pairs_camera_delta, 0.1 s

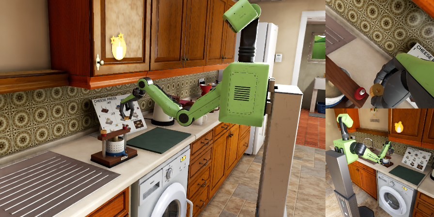R -202 45 1506, -3 97 22, -90 -13 41, 23, tips 15 26 125, 24 64 126, 6 65 126, -10 43 55. Base. Camera 605, 4 -97 -22

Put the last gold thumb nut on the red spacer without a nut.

position x=-3 y=+10 z=-3 rotation rx=+0.0 ry=-0.8 rz=-0.2 grip=-15 thumb thumb_x=+2 thumb_y=+19 thumb_z=-5 index index_x=-3 index_y=-10 index_z=-3 middle middle_x=+0 middle_y=-8 middle_z=-3 ring ring_x=+0 ring_y=-1 ring_z=+1 | base forward=+0 left=+0 turn_left=+0.0
